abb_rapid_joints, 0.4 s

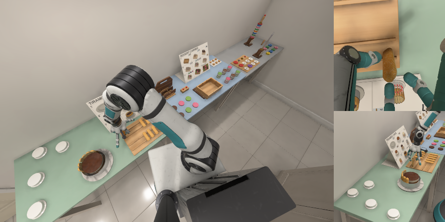R joints -46 41 108 0 24 -6, 429 388 88, 9 9 -99, 61 78 13, 50, tips 0 -34 146, 113 -36 129, 19 27 147, -19 26 147, -112 -36 129. Torso joints 756. Base. Camera 8 167 888, 51 -17 -84, -31 -95 0
MoveAbsJ [-46.3,40.5,108.4,0.3,23.6,-5.9], vmax, fine, tool0;
g_MoveTo 50.1;
Set_thumb [0.0,-33.6,146.4];
Set_index [113.2,-36.5,128.9];
Set_middle [19.5,26.7,146.8];
Set_ring [-19.0,26.4,147.0];
Set_little [-112.4,-36.5,129.2];
Set_torso [755.5];
Set_base [0.0,0.0,0.0];

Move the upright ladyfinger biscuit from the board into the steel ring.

MoveAbsJ [-46.2,43.8,101.0,0.3,35.3,-7.0], vmax, fine, tool0;
g_MoveTo 33.6;
Set_thumb [0.0,-24.5,146.4];
Set_index [112.8,-36.3,129.3];
Set_middle [15.5,21.4,146.8];
Set_ring [-13.7,19.0,146.6];
Set_little [-111.8,-36.2,129.8];
